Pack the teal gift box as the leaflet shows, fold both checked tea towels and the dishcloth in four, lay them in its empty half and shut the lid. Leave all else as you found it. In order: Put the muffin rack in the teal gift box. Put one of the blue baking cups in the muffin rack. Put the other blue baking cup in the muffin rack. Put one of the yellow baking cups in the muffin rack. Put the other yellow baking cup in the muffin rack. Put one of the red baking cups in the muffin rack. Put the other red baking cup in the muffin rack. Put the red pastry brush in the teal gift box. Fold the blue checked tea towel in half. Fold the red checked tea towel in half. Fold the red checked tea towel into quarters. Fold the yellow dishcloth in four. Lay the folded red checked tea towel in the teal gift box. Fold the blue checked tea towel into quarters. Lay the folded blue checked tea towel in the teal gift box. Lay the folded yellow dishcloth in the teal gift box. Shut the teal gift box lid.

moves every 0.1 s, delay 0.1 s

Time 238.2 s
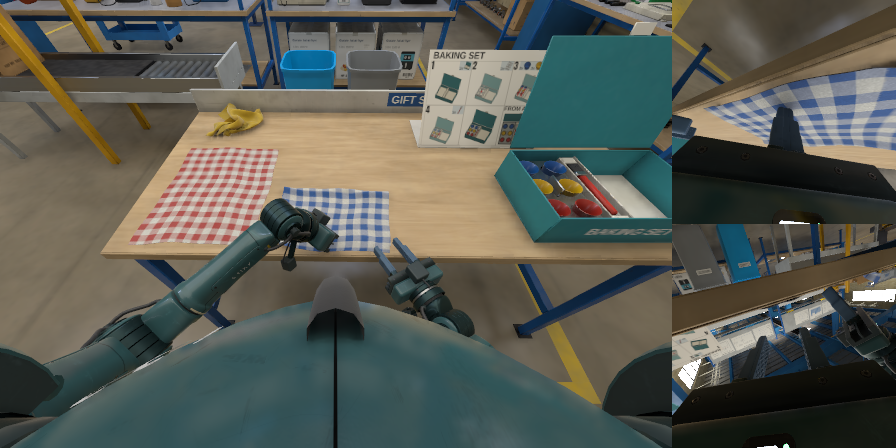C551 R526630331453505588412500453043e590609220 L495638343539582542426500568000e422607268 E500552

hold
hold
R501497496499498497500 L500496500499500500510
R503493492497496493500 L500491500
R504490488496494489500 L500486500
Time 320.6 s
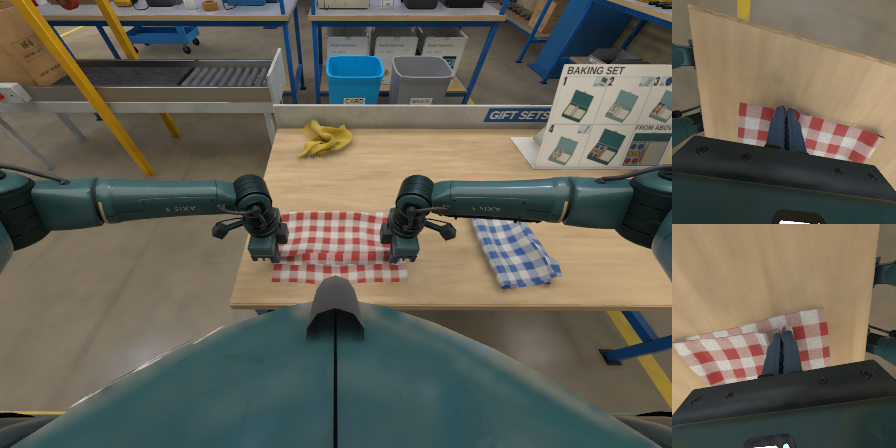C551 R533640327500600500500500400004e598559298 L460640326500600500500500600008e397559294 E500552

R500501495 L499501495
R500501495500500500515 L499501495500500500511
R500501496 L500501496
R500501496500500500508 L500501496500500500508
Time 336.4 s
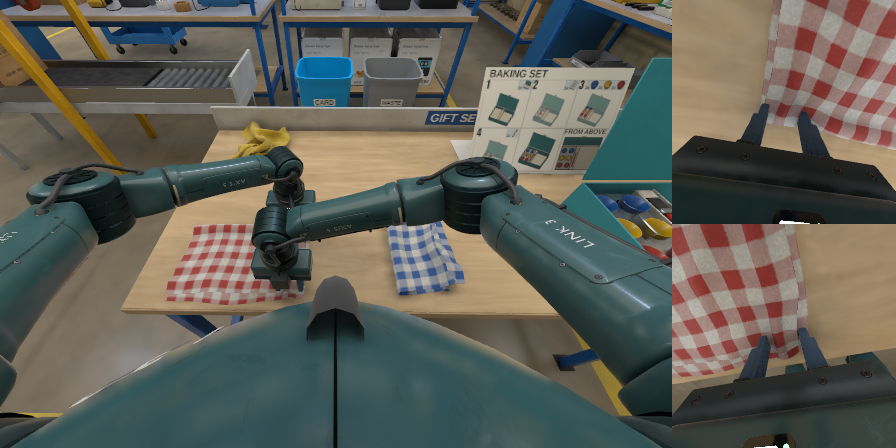C551 R472641308498600500600502500041e545564308 L471640349499600500400499500041e416566302 E500552

R496503500 L494505500
R496503500500500501494 L494504499499500501495
R496503500 L494504499
R496503500499500500494 L494505500499500501494
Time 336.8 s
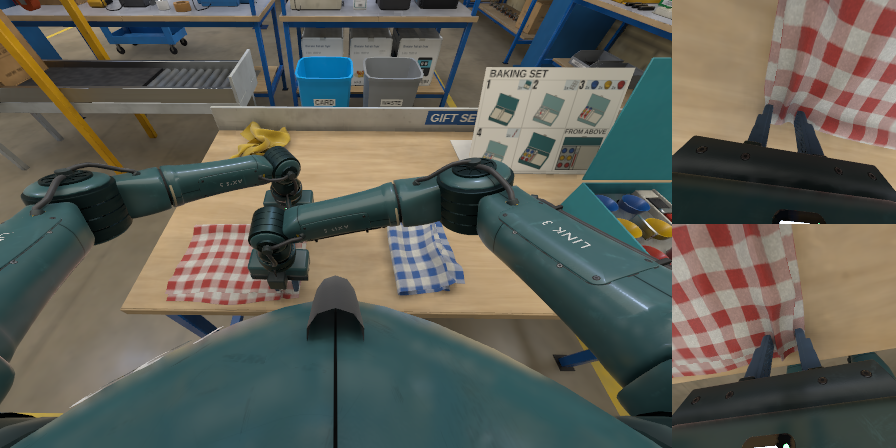C551 R470641308498600500600502500031e543564308 L469640349499600500400499500031e415565302 E500552

R496503500 L494504500
R496503500500500501495 L494504500500499501494
R496503500 L495505500
R497503500500500500494 L495505499500500501495
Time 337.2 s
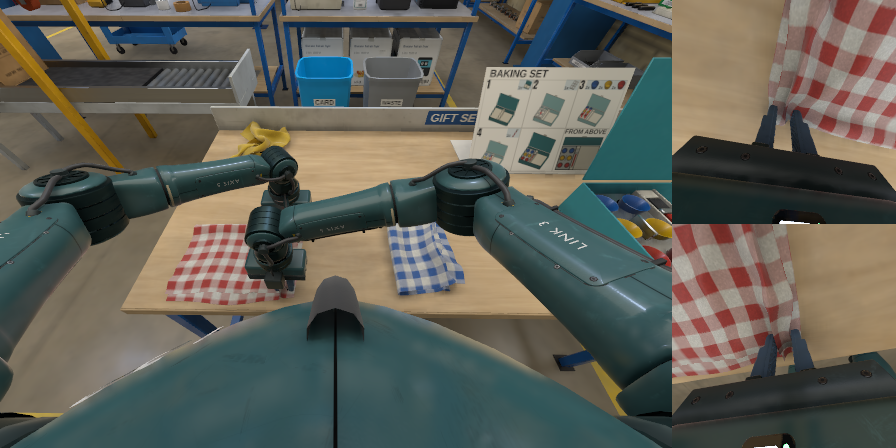C551 R469641308498600500600502500021e542564308 L468640349499600500400499500020e414565302 E500552

R496503500 L494505499
R496503500500500500493 L494505500499500501494
R496503500 L494504500
R497503500500500501492 L494505500500500501497
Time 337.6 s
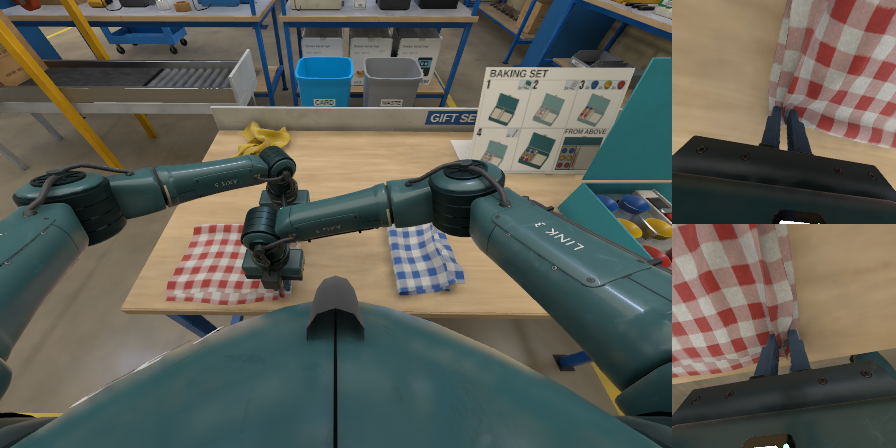C551 R467641308498600500600502500015e541564308 L467640349499600500400499500010e413565301 E500552

R497503500 L494505500
R497503500499500500494
R498504500499500500494 L496505499
hold
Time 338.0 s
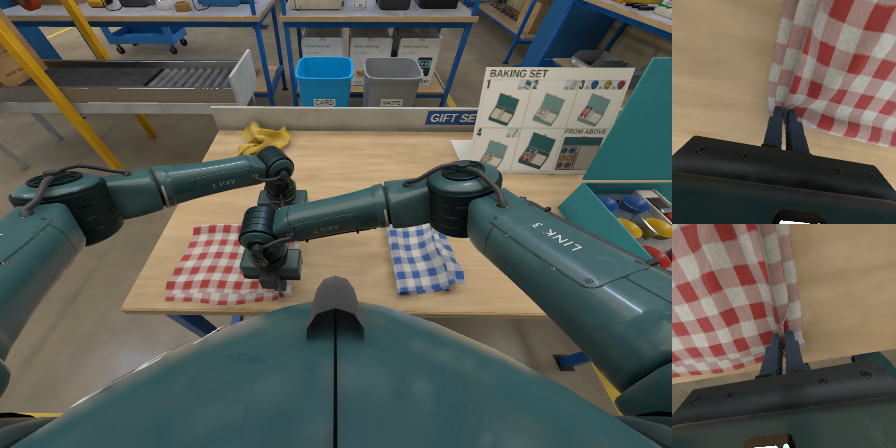C551 R466641308497600500600503500006e540565307 L466640349499600501400499500007e412565301 E500552

hold
R500503499 L497504500
hold
L497505500
R500504500
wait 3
R500503499
hold
R500504500 L497504499
hold
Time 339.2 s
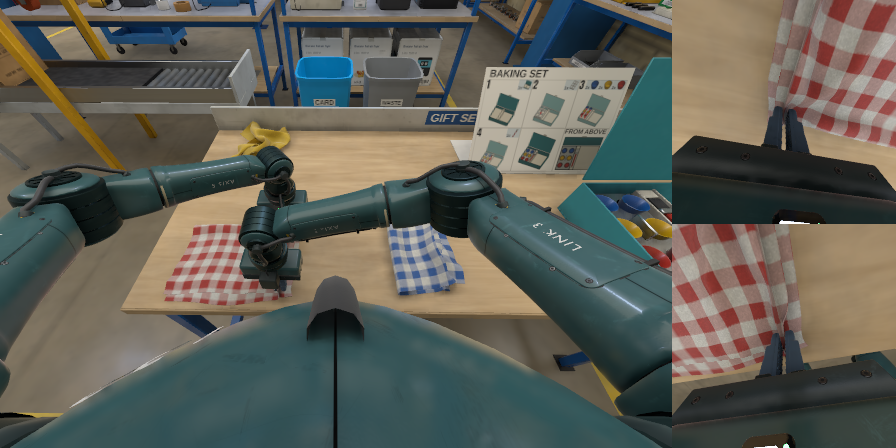C551 R466641308497600500600503500006e540565307 L466640349499600500400499500006e412565301 E500552

hold
L498505500
hold
R500503500
hold
hold
R500504499 L498504500
hold
hold
L498505500
hold
R500503500
L498504500
R500504500
hold
L498505500
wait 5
L498504500
hold
R500503499
L498505500
R500504500
hold
L498504500
hold
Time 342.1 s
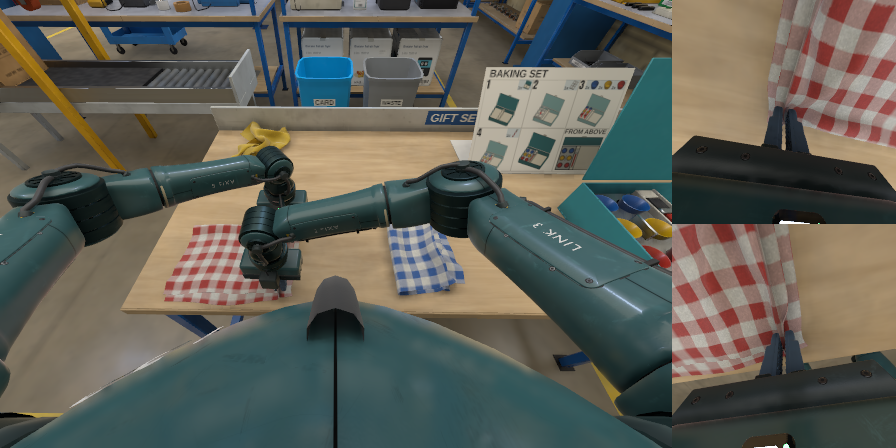C551 R466641308497600500600503500006e540565307 L466640349499600500400499500006e412565301 E500552

L498505500
hold
R500503500
hold
R500504500
L498504500
hold
hold
L498505500
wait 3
R500500499 L498501500
R500495499 L498497500
R500489500 L499491500
R501485500 L501485500500500500495
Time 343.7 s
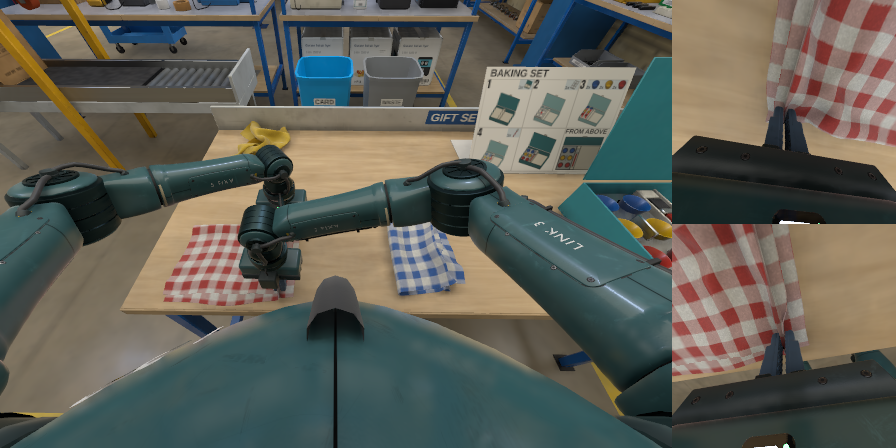C551 R466639308497600500600503500006e540564307 L465639349498600500400498500005e412565301 E500552

R501484500 L501484500
R501484500 L501484500
R501484500 L501484500
R501485500 L501485501
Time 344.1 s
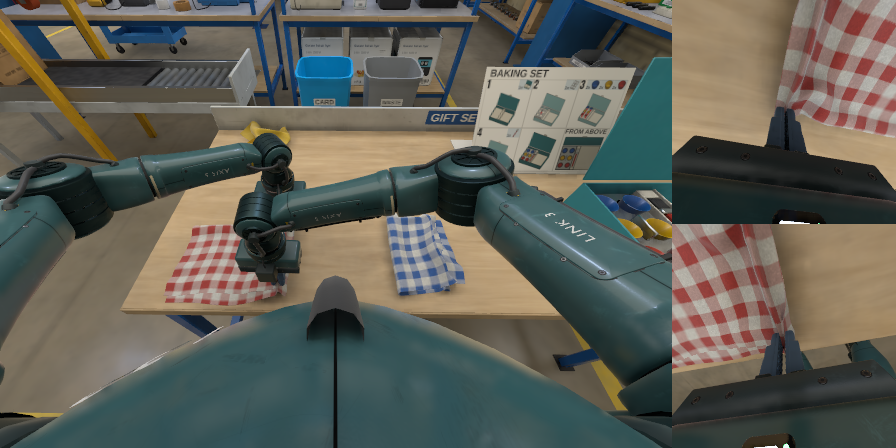C551 R467631308497600500600503500006e542559309 L466631349498600500400498500002e410561301 E500552

R501487500 L501488501
R501491500 L501492500
hold
hold
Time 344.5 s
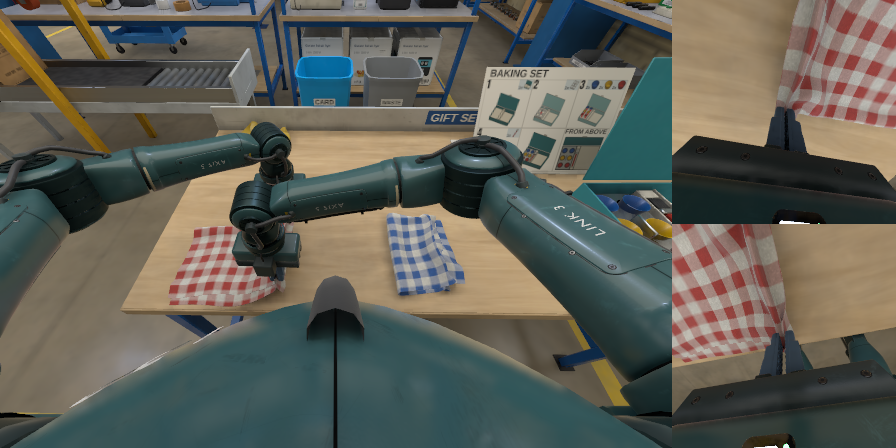C551 R467627308497600500600503500006e542557310 L466627349498600500400498500002e410559302 E500552

hold
hold
hold
R499501499
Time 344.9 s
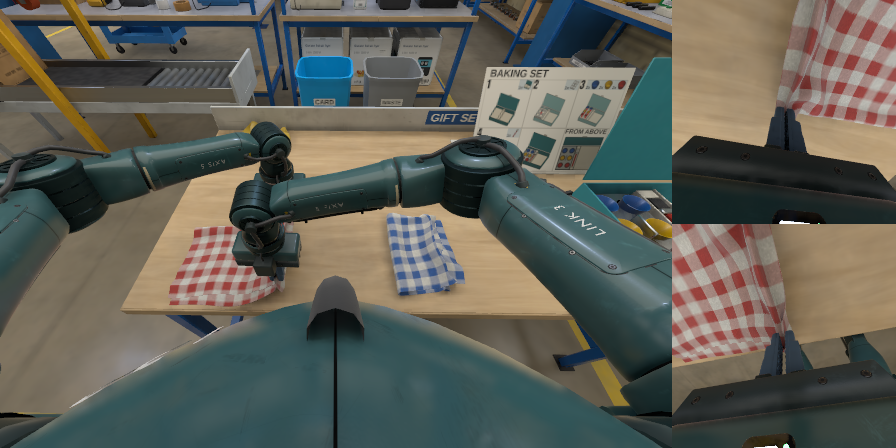C551 R467627308497600500600503500006e542557310 L466627349498600500400498500002e410559302 E500552

hold
hold
hold
hold
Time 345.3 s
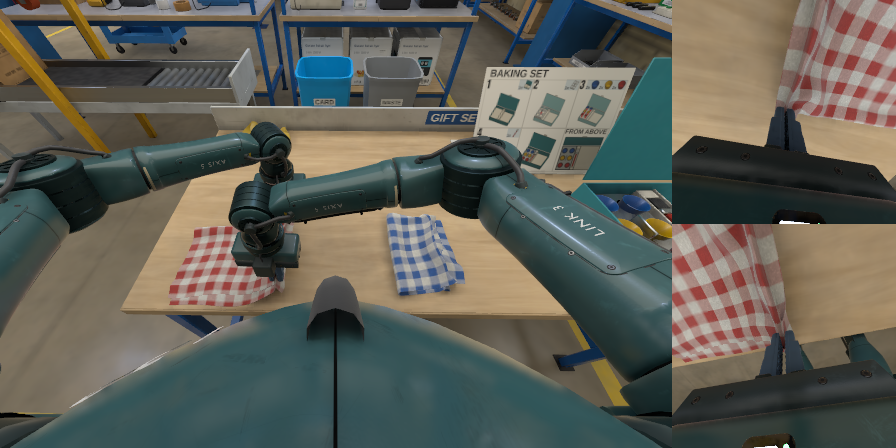C551 R467627308497600500600503500006e542557309 L466627349498600500400498500002e410559302 E500552

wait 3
R503493500 L502493501
R506485500 L505485501
R509477500500499500500 L509477500500499500500
R512473500 L511473500
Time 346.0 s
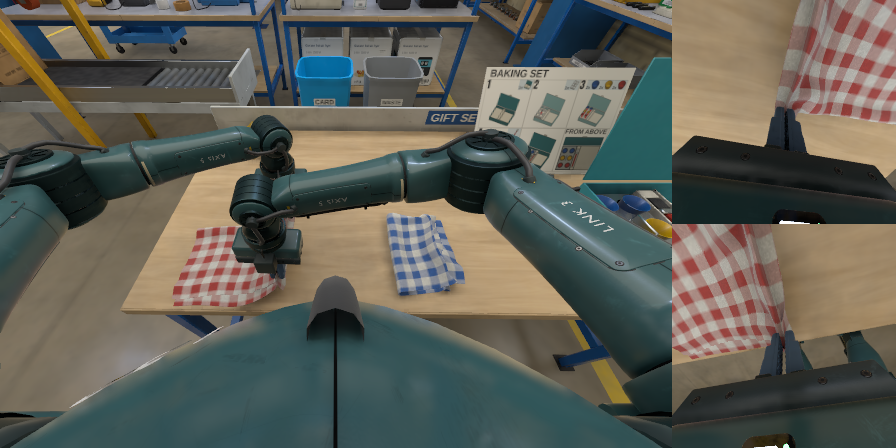C551 R469622308497600500600503501006e545554311 L468622349498600500400498499002e411557302 E500552

R514472501500499500500 L513471501
R515472500 L514472500
R516474500 L515474500500499500500
R518475501500499499500 L516476501
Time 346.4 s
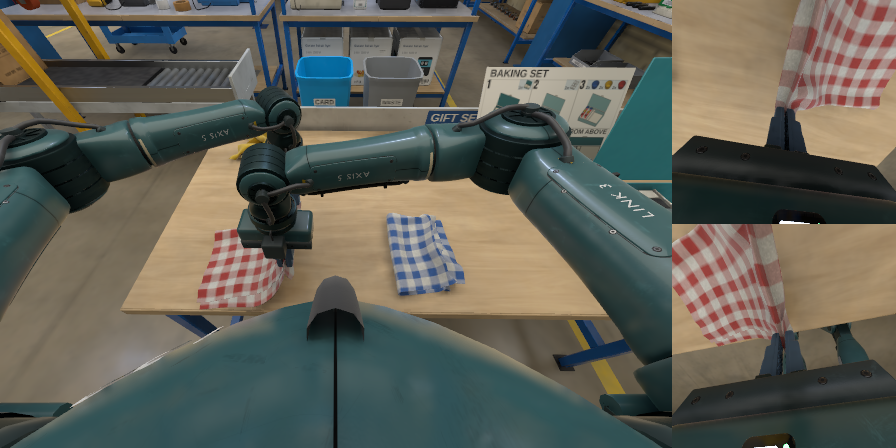C551 R475611308497600500600503501006e550549312 L473611349498600500400498499002e413553304 E500552

R519477501 L519477501
R521478500 L520478500
R522479500 L522478501
R524479501 L523479501500499500500
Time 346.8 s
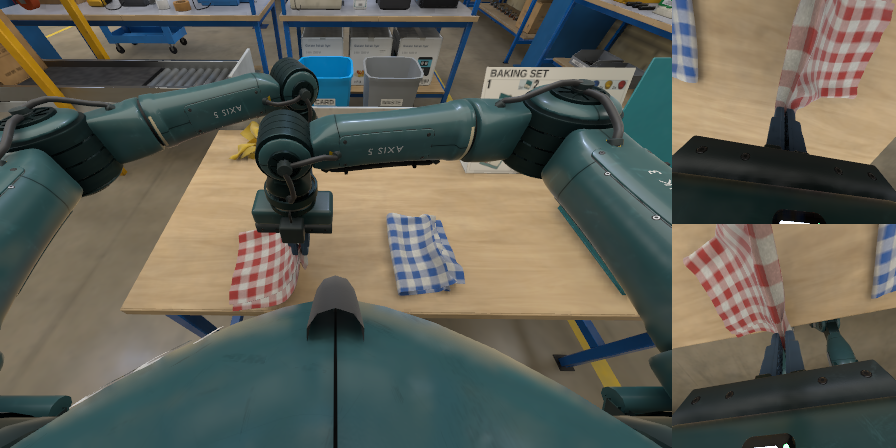C551 R483601309497600500600503502006e559543313 L482601350498600500400498498002e419548307 E500552

R525480501500499500500 L525480501
R525481501 L525480501
R526480501 L526480501
R526480500 L525481501
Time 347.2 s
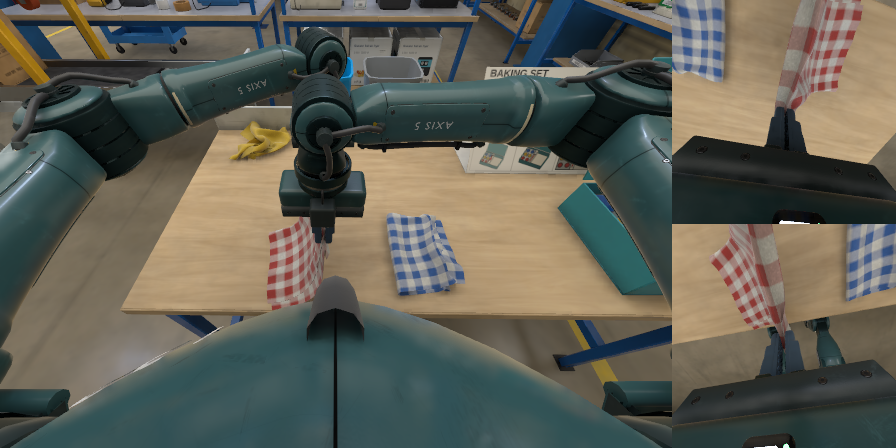C551 R494592309497600500600503503006e570539311 L493592350498600500400498497002e429544310 E500552

R525481500 L525481501
R525480501 L524480501500499499500
R525480501499499499500 L524480501
R524480500 L524480501500500500500
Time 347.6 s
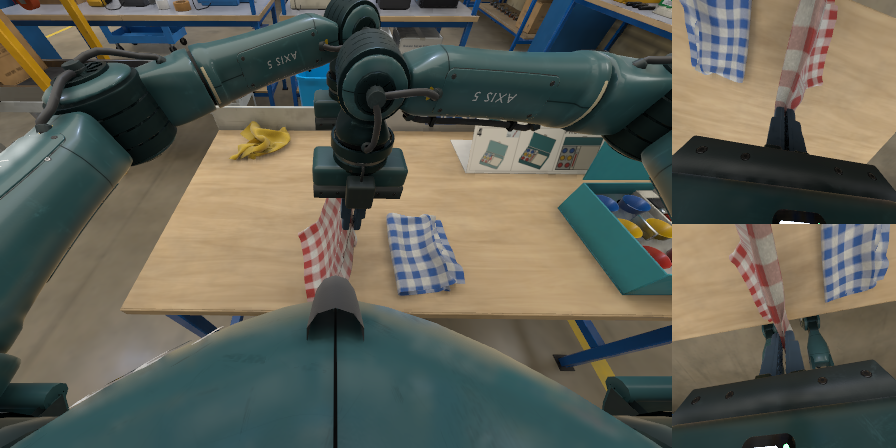C551 R505583310497600500600503503006e581535308 L503583351499600500400499496002e440539311 E500552

R524480500 L524480501
R524480500500500500500 L524480500
R524480500 L524480500
R523481499 L523481500
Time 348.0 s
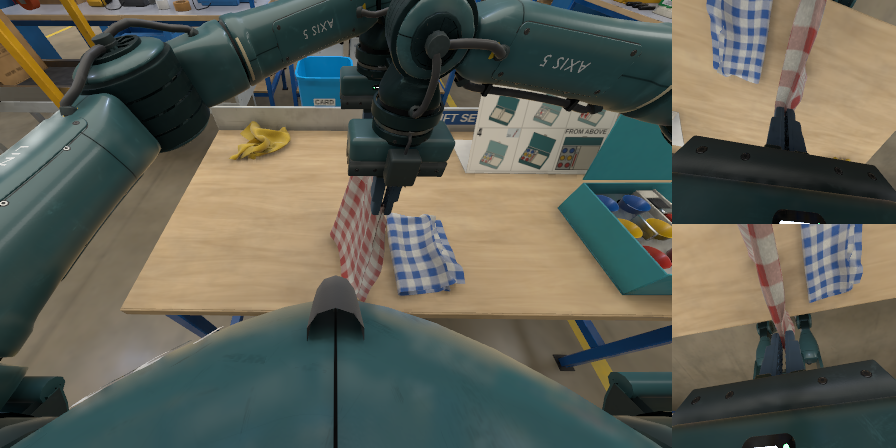C551 R517573310497600500600503504006e593530303 L515573351498600500400498496002e455532309 E500552

R519485499 L519485500
R513490500 L513490501
R506495500 L506495501
hold
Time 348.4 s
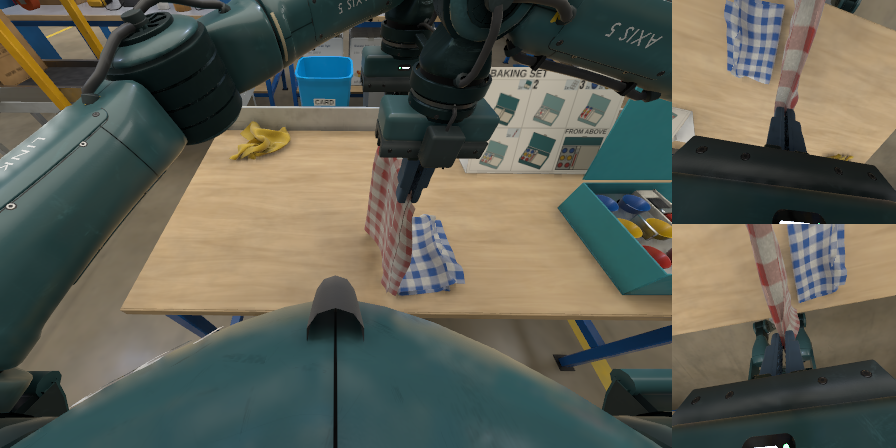C551 R523568310497600500600503504006e597529300 L521568351498600500400498496002e463529307 E500552

hold
hold
hold
hold
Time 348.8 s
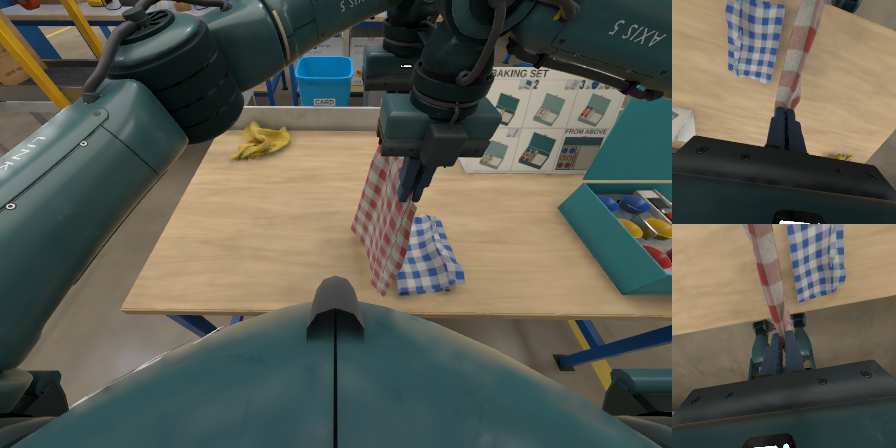C551 R523568310497600500600503504006e597529300 L521568351498600500400498496002e464528307 E500552

hold
hold
hold
hold
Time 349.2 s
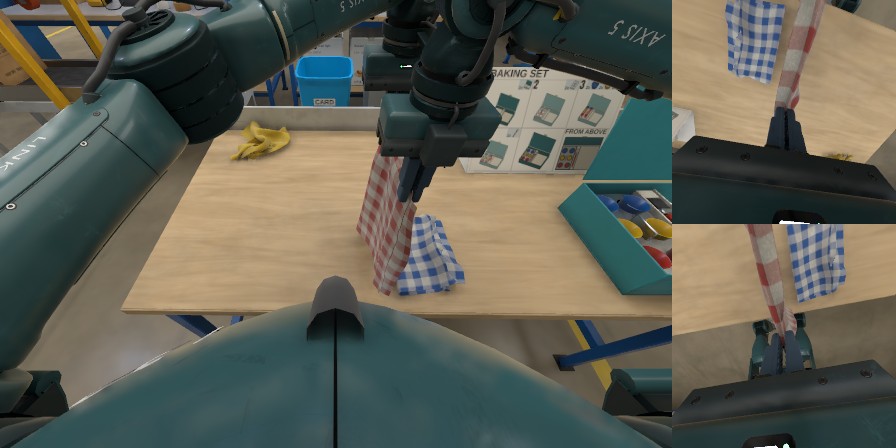C551 R523568310497600500600503504006e597529300 L521568351498600500400498496002e464528307 E500552

hold
hold
hold
hold
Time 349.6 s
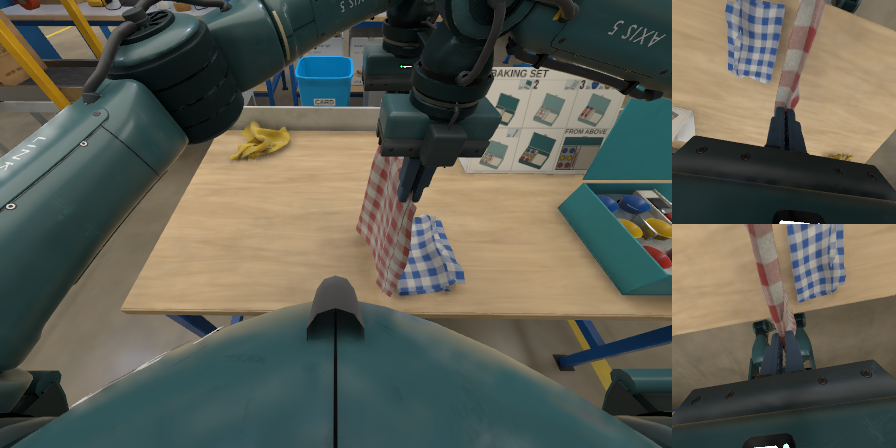C551 R523568310497600500600503504006e597529300 L521568351498600500400498496002e464528307 E500552

hold
hold
hold
hold
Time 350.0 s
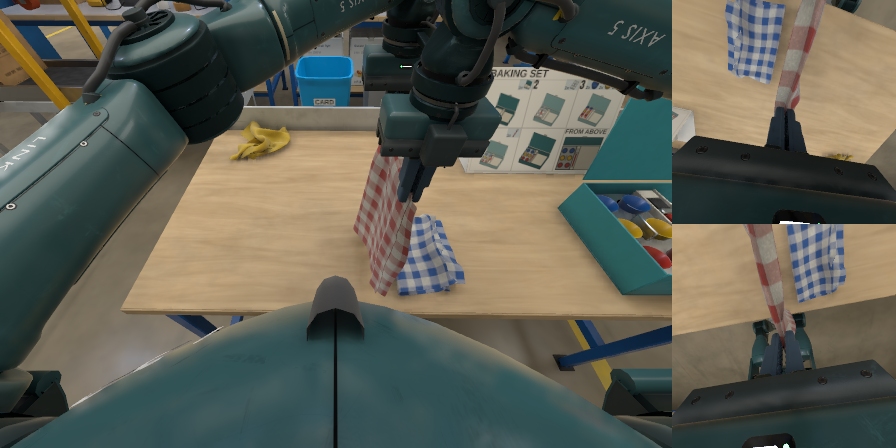C551 R523568310497600500600503504006e597529300 L521568351498600500400498496002e464528307 E500552

hold
hold
hold
hold
